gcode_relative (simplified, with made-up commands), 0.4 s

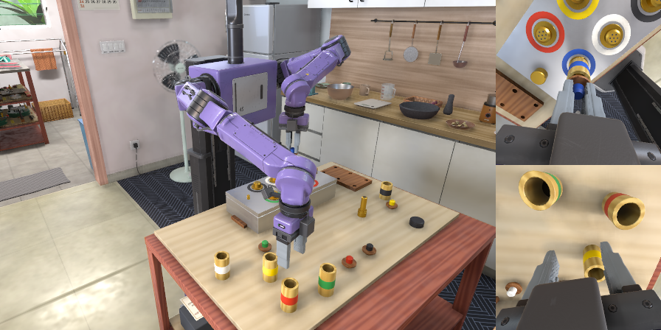R 647 -427 101, 0 1 -100, 5 -100 -1, 58. L 377 -57 191, 0 0 -100, -90 -43 0, 16. Base. Camera 1010 -970 634, -62 67 -42, 74 68 -1

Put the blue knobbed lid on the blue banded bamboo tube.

T1 G91 G1 X-28.6 Y-13.8 Z11.0 A-0.3 B-0.4 C-1.5 S58.4
T2 G91 G1 X-1.6 Y1.1 Z-15.8 A0.0 B0.0 C0.0 S0.4
